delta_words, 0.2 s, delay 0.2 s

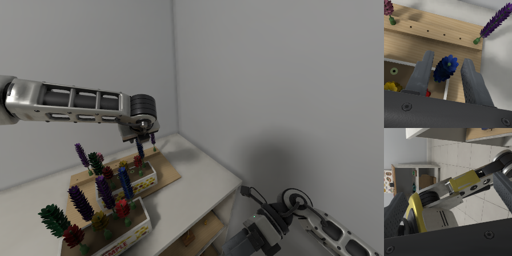R 83 406 141, -84 43 -33, 23 83 50, 110. L -203 246 415, -41 71 57, 81 -2 59, 36. Base. Camera 457, 0 44 90, 100 0 0

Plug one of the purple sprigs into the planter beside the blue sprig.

R tipaway 0 L left 20 up 37 away 44 tipleft 1 B500500500
